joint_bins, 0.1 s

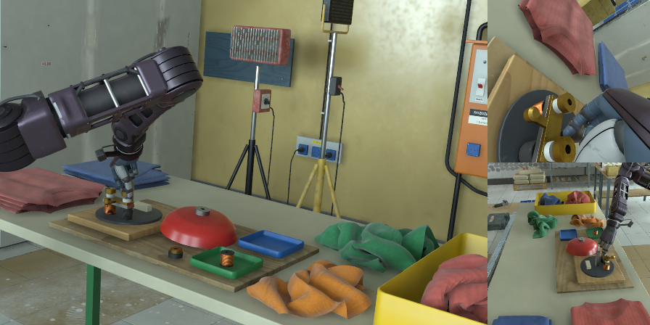R joints 120 34 -133 115 69 -26 27, 494 -51 104, 22 -13 -97, 46 89 -2, 18, tips 13 18 104, 13 61 106, 5 36 61, -8 34 53, -18 33 48. Torso joints 567. Base. Camera -644 -1062 505, 84 51 -20, 53 -84 7

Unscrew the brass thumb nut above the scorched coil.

122 121 138 131 119 93 171 57 128 128 128 128 128 128 128 128 128 128 128 129 128 127 129 128 128 128 128
